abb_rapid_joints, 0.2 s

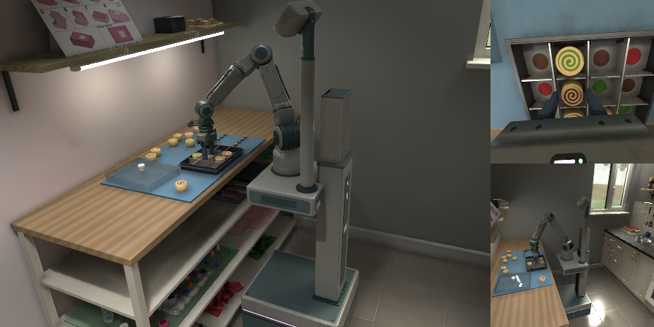R joints -134 -33 -109 126 -42 50 49, 434 82 55, 0 1 -100, 5 -100 -1, 52. Torso joints 487. Base. Camera -559 1552 781, 44 -80 -40, -89 -46 -6
MoveAbsJ [-134.2,-33.0,-108.8,126.2,-41.6,50.1,48.9], vmax, fine, tool0;
g_MoveTo 51.9;
Set_torso [487.5];
Set_base [0.0,0.0,0.0];

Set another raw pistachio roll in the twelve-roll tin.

MoveAbsJ [-132.0,-31.7,-106.1,125.2,-39.3,52.1,47.3], vmax, fine, tool0;
